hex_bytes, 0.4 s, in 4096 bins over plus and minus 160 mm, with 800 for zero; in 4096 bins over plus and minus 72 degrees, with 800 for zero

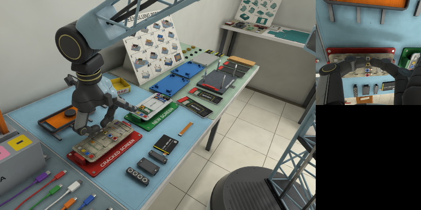R -133 438 500, 7 99 10, 57 -12 81, 7, tips 0 -16 158, 30 125 156, 0 14 160, -30 122 160. Camera 1285, 5 56 83, 100 -10 0

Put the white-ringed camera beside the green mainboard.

8028038188088067E3F51800800800800800800800800800800800800
